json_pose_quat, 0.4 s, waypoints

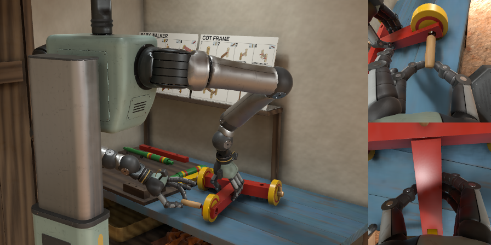R 508 -205 59, 28 3 -96, 7 -100 -2, 42, tips 0 -31 144, 23 29 146, 0 29 146, -23 29 147. L 348 -96 56, 36 -74 -56, -87 -4 -50, 15, tips 0 17 144, 23 -78 145, 0 -15 146, -23 -78 145. Base. Camera -1014 -947 731, 83 51 -23, 53 -85 0
{"right": {"position": [0.508, -0.205, 0.059], "rotation": [0.012, -0.989, -0.031, -0.144], "gripper": 0.042, "thumb": [0.000, -0.031, 0.144], "index": [0.023, 0.029, 0.146], "middle": [0.000, 0.029, 0.146], "ring": [-0.023, 0.029, 0.147]}, "left": {"position": [0.348, -0.096, 0.056], "rotation": [0.109, 0.561, -0.683, 0.455], "gripper": 0.015, "thumb": [0.000, 0.017, 0.144], "index": [0.023, -0.078, 0.145], "middle": [0.000, -0.015, 0.146], "ring": [-0.023, -0.078, 0.145]}, "base": [0.000, 0.000, 0.000]}

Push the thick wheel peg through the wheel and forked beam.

{"right": {"position": [0.508, -0.205, 0.060], "rotation": [0.012, -0.989, -0.032, -0.144], "gripper": 0.028, "thumb": [0.000, -0.007, 0.137], "index": [0.023, 0.016, 0.143], "middle": [0.000, 0.016, 0.143], "ring": [-0.023, 0.016, 0.143]}, "left": {"position": [0.348, -0.098, 0.056], "rotation": [0.108, 0.560, -0.684, 0.455], "gripper": 0.000, "thumb": [0.000, -0.004, 0.134], "middle": [0.000, 0.017, 0.127]}}
